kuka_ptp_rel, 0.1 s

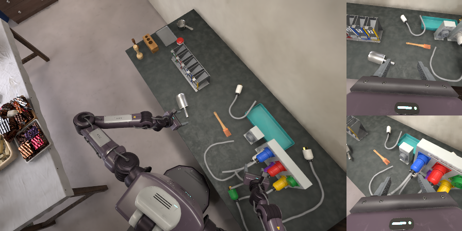R joints 4 91 -32 134 -24 -26 91, 440 -246 279, 61 24 -75, 37 -93 0, 74. L joints 57 89 -85 134 -24 -28 92, 445 243 279, 62 -23 -75, -34 -94 0, 74. Torso joints 899. Base. Camera 236 -38 1393, 16 29 -94, 61 -78 -13

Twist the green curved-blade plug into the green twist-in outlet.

R: PTP_REL {A1 -0.76, A2 4.75, A3 -2.11, A4 1.06, A5 3.61, A6 3.83, A7 -2.13}
L: PTP_REL {A1 0.02, A2 -0.06, A3 0.02, A4 -0.05, A5 -0.07, A6 0.01, A7 0.04}
